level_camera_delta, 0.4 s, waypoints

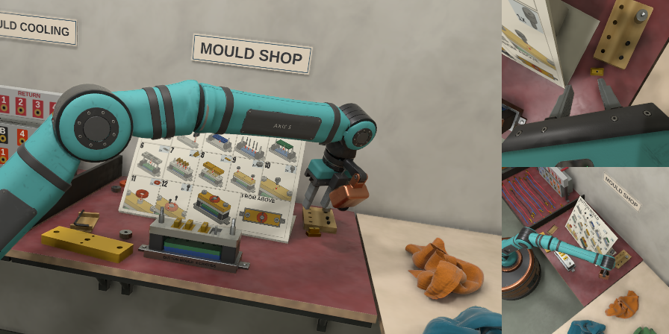R 203 342 1070, -18 93 31, 87 0 49, 46. Base. Camera 444, 3 24 97, 99 -11 0

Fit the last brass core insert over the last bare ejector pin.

R514539535512530505500 B500500500
